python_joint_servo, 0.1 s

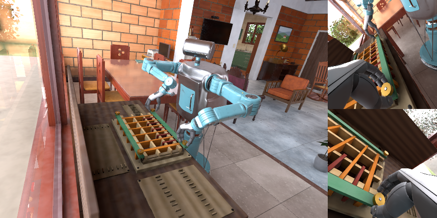R joints 108 1 -102 110 61 -99 125, 449 35 69, 0 0 -100, 96 -27 0, 33, tips 15 22 125, 24 70 125, 6 71 125. L joints 104 83 -98 86 127 -75 -80, 451 447 70, 0 0 -100, -24 97 0, 31, tips 14 -24 124, 24 -69 125, 7 -71 125. Torso joints 206. Base. Camera 972 1068 586, -47 -79 -40, -88 46 13
right.servo_j([1.892, 0.019, -1.774, 1.915, 1.065, -1.725, 2.179])
right.gripper.move(0.033)
right.move_thumb(0.015, 0.022, 0.125)
right.move_index(0.024, 0.070, 0.125)
right.move_middle(0.006, 0.071, 0.125)
left.servo_j([1.813, 1.450, -1.709, 1.500, 2.219, -1.303, -1.404])
left.gripper.move(0.031)
left.move_thumb(0.014, -0.024, 0.124)
left.move_index(0.024, -0.069, 0.125)
left.move_middle(0.007, -0.071, 0.125)
torso.move(0.206)
base.move(0.000, 0.000, 0.000)

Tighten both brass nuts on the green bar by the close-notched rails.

right.servo_j([1.913, 0.171, -1.804, 2.053, 0.932, -1.459, 1.821])
right.gripper.move(0.034)
left.servo_j([1.794, 1.599, -1.686, 1.724, 2.058, -1.024, -0.930])
left.gripper.move(0.032)
left.move_index(0.024, -0.070, 0.125)
